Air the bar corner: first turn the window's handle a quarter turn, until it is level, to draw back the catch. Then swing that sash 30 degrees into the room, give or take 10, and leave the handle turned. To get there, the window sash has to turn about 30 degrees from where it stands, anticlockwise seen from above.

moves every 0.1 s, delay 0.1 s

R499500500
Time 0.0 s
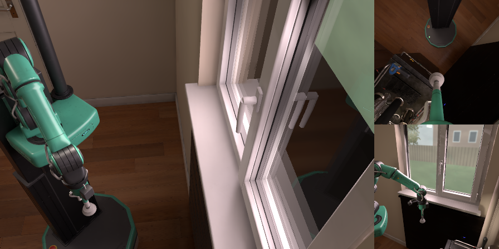C549 R429740376500600500562500579040e386634431

R504495502498499498500
R513489506495497496500
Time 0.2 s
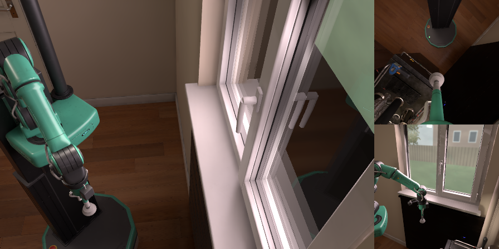C549 R429740376500600500562500579040e386634431

R522481510492494493500
R529476514489493490500
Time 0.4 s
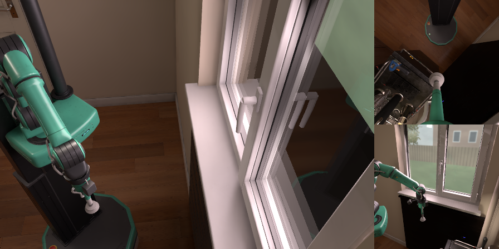C549 R432738377504600495559502580040e385633434

R533472516488492488500
R535471517488492487500
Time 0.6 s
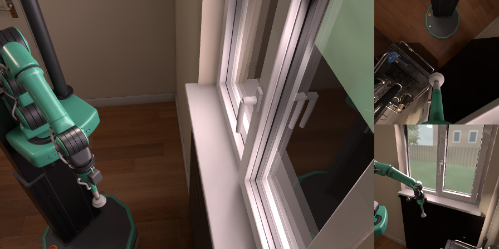C549 R439732380512598487555504583040e382631440

R535471516489492486500
R535472515490493485500
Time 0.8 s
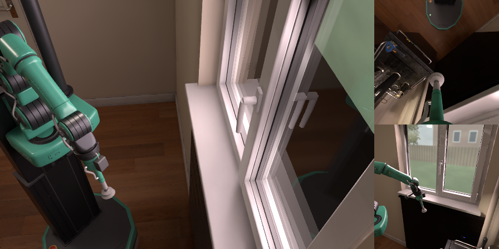C549 R446726384522595479551507586040e378630445

R535472515491493485500e482496515
R535472515492493485500
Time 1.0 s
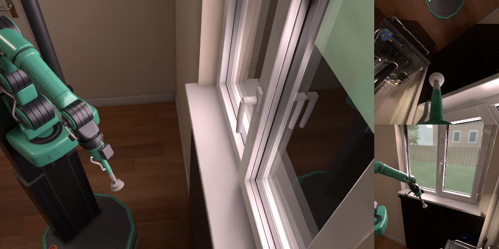C549 R454721388533591474547508588040e374629450

R536471515492493484500
R536471515492493484500
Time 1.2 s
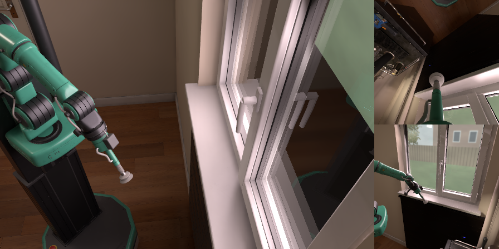C549 R461714391543585470544509589040e371629452

R536470516492493483500
R536471516493494483500
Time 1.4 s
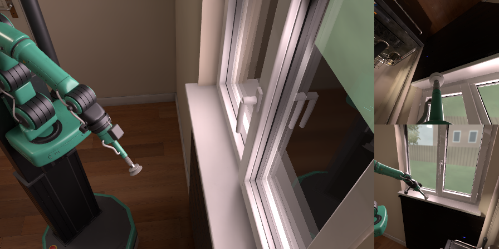C549 R469708394554578468540510591040e368629454

R536471516494494482500
R537471516495494482500
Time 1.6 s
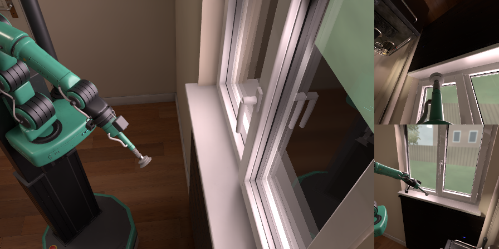C549 R477702398564569466538510592040e366629455

R535472515495494483500
R533474515496495484500
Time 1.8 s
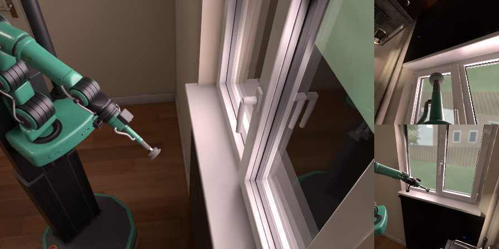C549 R484696401574559467535508593040e365629454

R531475513496496485500
R533474515497495484500
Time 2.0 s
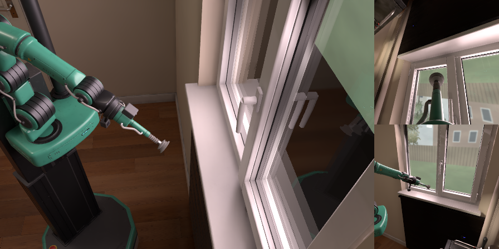C549 R491691404581549468533508594040e366629454

R536472517497495482500
R537471518497494481500
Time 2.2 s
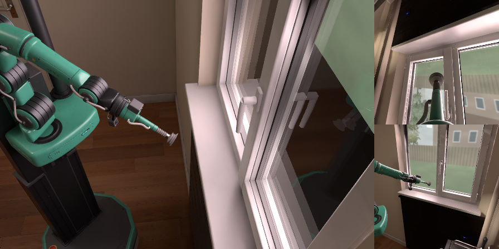C549 R498685407587539469531506595040e368629453

R537470518498494481500
R536470517498494482500
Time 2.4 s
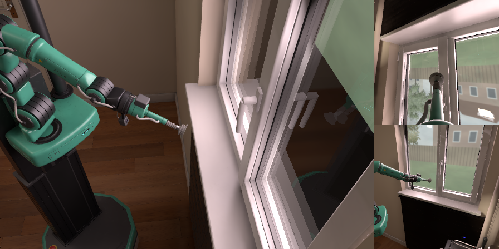C549 R506679411592526472528505596040e372629452

R535472516498494482500
R529476513499495484500
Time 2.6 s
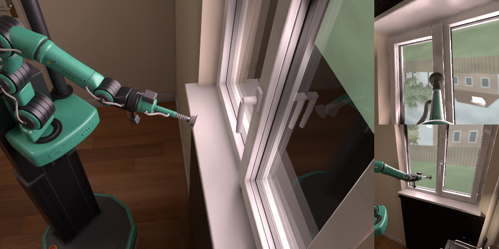C549 R513673415596514475525503597040e377630450

R522482509500496488500
R511489505500497493500
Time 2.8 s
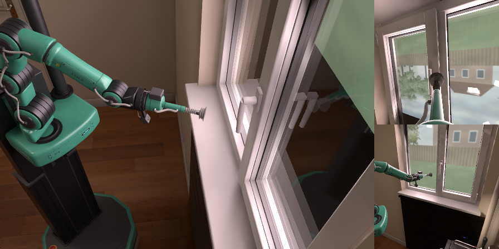C549 R519669417598504478522501598040e382631449

hold
hold
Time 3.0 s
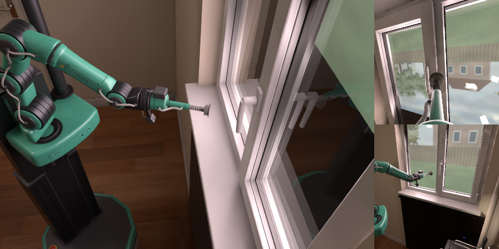C549 R522667418598500480520500598040e385631448

hold
hold
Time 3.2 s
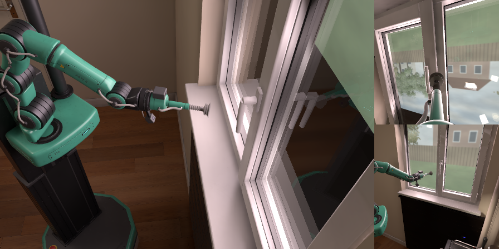C549 R521667418598500480520500598040e385631448

hold
R499500498
R498499497
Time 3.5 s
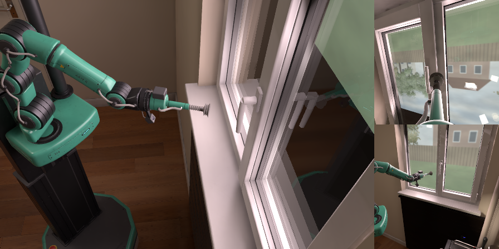C549 R521667418598500480520500598040e385631448

hold
R498499499
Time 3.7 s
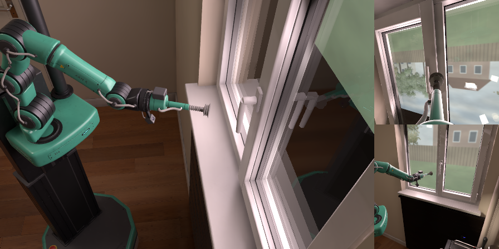C549 R521667418598500480520500598040e385631448

hold
hold
R504500498
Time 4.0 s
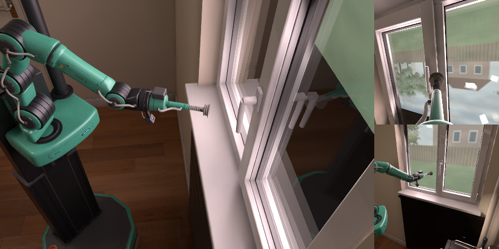C549 R521667418598500480520500598040e385631448

R513500496500498500500
R522500494500496500500
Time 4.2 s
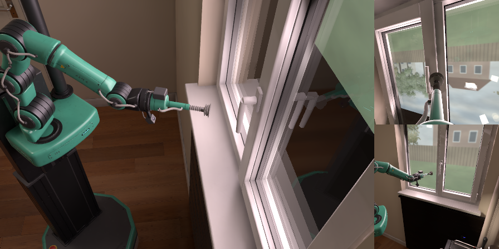C549 R522667418598500481519500598040e386631448

R528500493500495500500
R531501492500495500500
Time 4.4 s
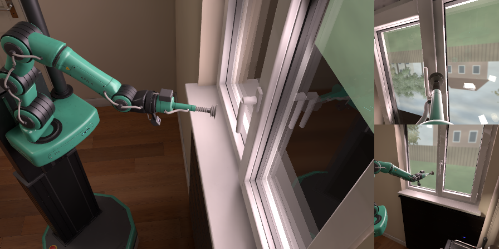C549 R528667417599500484516500599040e390632447

R531500492500495500500
R529499493500494499500
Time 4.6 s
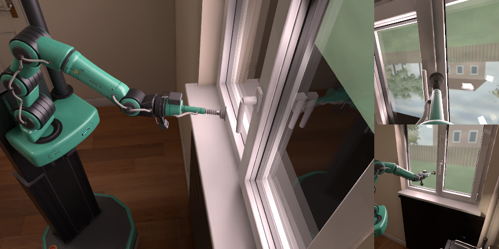C549 R535668415599501487513500599040e396634445

R526499494500494499500
R521500492500495500500
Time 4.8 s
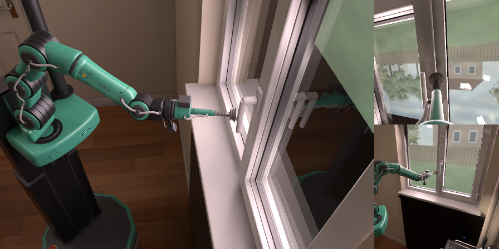C549 R541668414600500492508500600040e401636442

R516499489500496500500
R509499486
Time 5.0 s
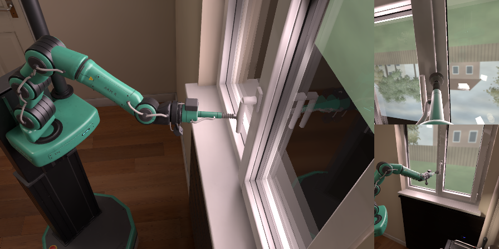C549 R546668412600501495505500600040e406638440

R503498483
R500498481
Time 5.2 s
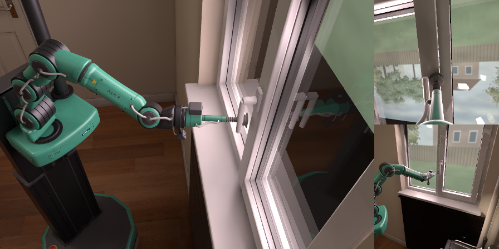C549 R548668409600500497503500600040e409640438

R500498477
R500495472
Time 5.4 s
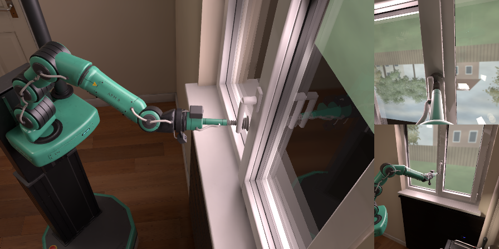C549 R548668406600500497503500600040e410641436

R500492464500500500500
R500486454501500499500
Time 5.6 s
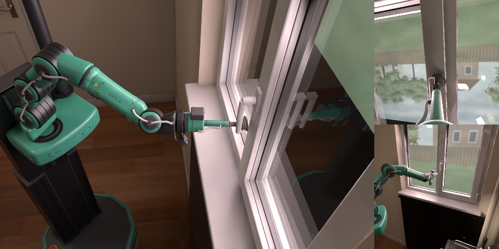C549 R549668405600501498502501600040e411642435

R501478448
R501470450502499499500
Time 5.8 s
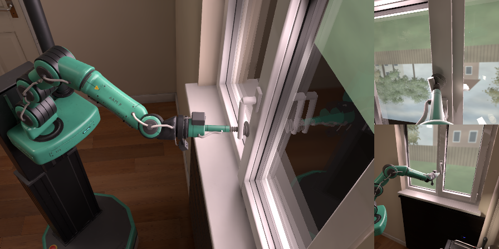C549 R550667398600500498502502600040e412643432

R500465458
R499461467502499500500
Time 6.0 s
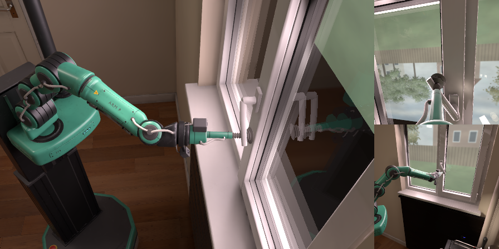C549 R550663390600500499501502600040e413645428

R498459474502499500500
R497457482
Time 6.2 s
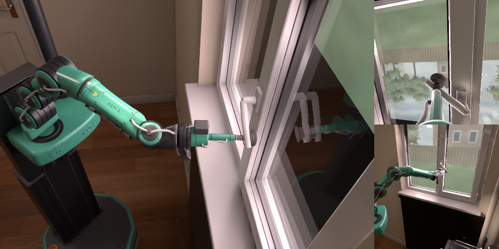C549 R551658386600500499501501600040e414646426

R496456487501499500500
R495456491
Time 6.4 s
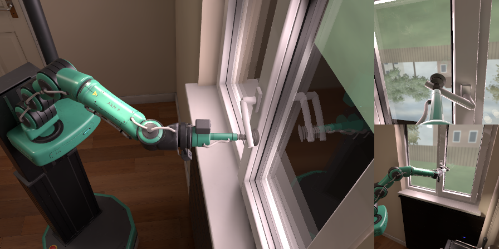C549 R552654383600500500500501600040e415647424

R493458496502499500500
R492461498
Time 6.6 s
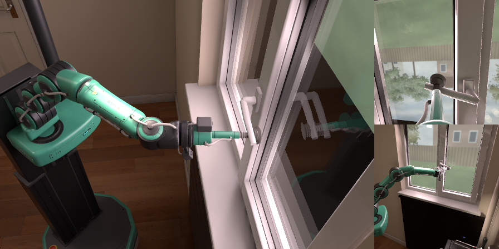C549 R552650382600500501499502600040e415647423

R492465500
R492469501
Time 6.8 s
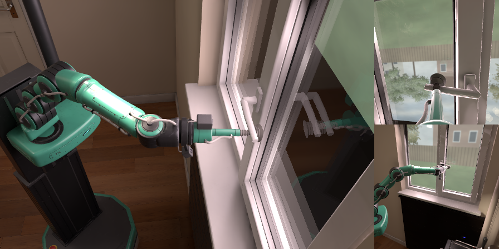C549 R552648381600501501499501600040e415647423

hold
hold
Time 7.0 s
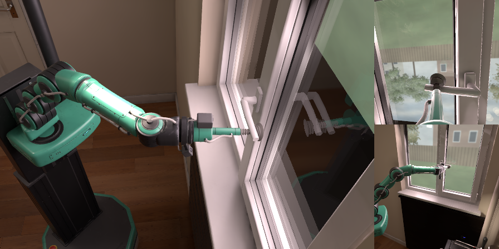C549 R552647381600501501499501600040e415647423

hold
R488475501501499499500
R482476500501498499500
